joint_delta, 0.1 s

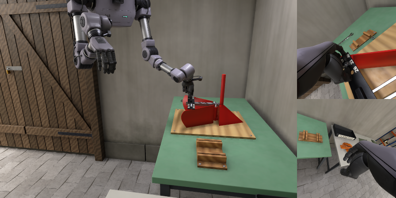R joints 8 5 124 4 -94 3, 474 -290 395, 0 -1 -100, 100 0 0, 27, tips 15 26 125, 22 68 126, 5 68 125, -13 68 121, -33 69 109. L joints 12 -3 60 -32 -96 130, 393 345 126, 1 0 -100, 58 -82 1, 11, tips 15 -28 109, 23 -65 110, 5 -44 74, -11 -40 66, -27 -37 60. Torso joints 732. Base. Camera 1238 -678 516, -75 59 -29, 62 78 -3

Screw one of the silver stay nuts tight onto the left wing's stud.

R500501500501499501501t500500500i500501500m500500500r500500500l500500500 L563518428603427670501t500501500i500500500m500500499r500500500l500500500 B500500500
